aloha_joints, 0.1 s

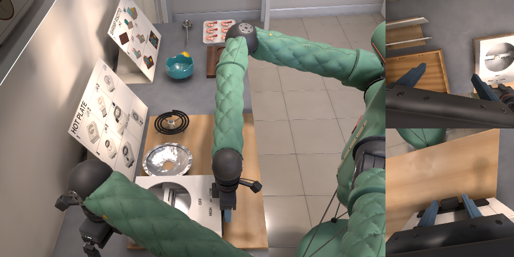R joints 107 -10 -97 101 -76 77 -94, 468 369 37, 1 0 -100, -37 93 0, 58. L joints -2 111 15 95 112 -100 10, 608 706 286, 0 0 -100, 0 -100 0, 110. Torso joints 490. Camera 210 1043 1053, 34 -65 -68, -91 -40 -7
[-0.028, 1.933, 0.258, 1.651, 1.951, -1.750, 0.167, 1.00, 1.867, -0.168, -1.690, 1.763, -1.330, 1.349, -1.633, 0.53, 0.490]

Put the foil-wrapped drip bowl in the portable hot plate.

[-0.027, 1.933, 0.258, 1.651, 1.950, -1.750, 0.167, 1.00, 1.873, -0.166, -1.682, 1.763, -1.324, 1.356, -1.634, 0.53, 0.490]
